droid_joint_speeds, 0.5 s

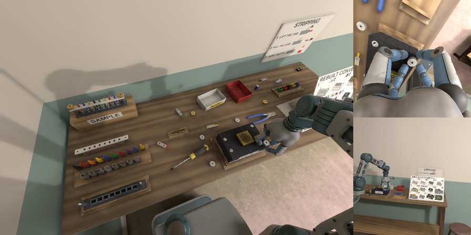R joints -7 -49 14 110 0 56 167, 422 315 105, 0 0 -100, -35 -94 0, 36, tips 0 -27 157, 28 0 158, 0 28 158, -28 0 157. Torso joints 578. Base. Head 70 58. Camera -36 228 696, 18 50 -85, 94 -34 0

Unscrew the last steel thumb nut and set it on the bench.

[0.00, 0.01, -0.01, 0.01, 0.00, 0.00, 0.07, 0.88, 0.000, 0.018, 0.000, -0.018, 0.000, 0.000, 0.000, -0.016, 0.000, 0.014, 0.000, 0.000, 0.000, 0.000, 0.000, 0.000, 0.00, 0.00]
